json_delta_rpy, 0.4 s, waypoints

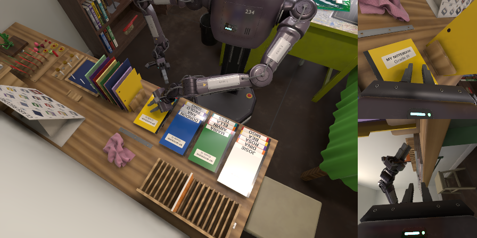R 345 -312 19, 78 62 0, 0 0 -100, 20. L 555 -293 59, 31 -65 -70, -63 -68 36, 24. Base. Camera 929 99 950, -37 -23 -90, -40 92 -8

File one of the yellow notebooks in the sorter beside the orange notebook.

{"right": {"position": {"x": 22.5, "y": 18.5, "z": -2.0}}, "left": {"position": {"x": -11.2, "y": 0.6, "z": -20.0}, "rotation": {"roll": 0.3, "pitch": -0.2, "yaw": 0.1}}, "base": {"forward": -0.3, "left": -0.1, "turn_left": 0.0}}
